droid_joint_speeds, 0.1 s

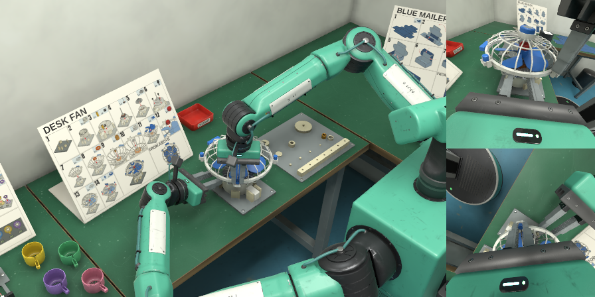R joints 119 -1 -110 87 -58 74 -55, 512 128 140, 0 0 -100, 72 69 0, 10. L joints 64 55 -69 98 146 -54 103, 588 148 101, -2 -97 -26, -100 2 0, 31. Torso joints 493. Base. Camera -219 899 1168, 54 -53 -65, -69 -72 1

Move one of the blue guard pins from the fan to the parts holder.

[0.04, 0.01, 0.05, -0.02, 0.03, 0.07, -0.01, 1.00, 0.00, 0.00, 0.00, 0.01, 0.00, 0.00, 0.00, 0.99, 0.000, 0.000, 0.000, 0.00]
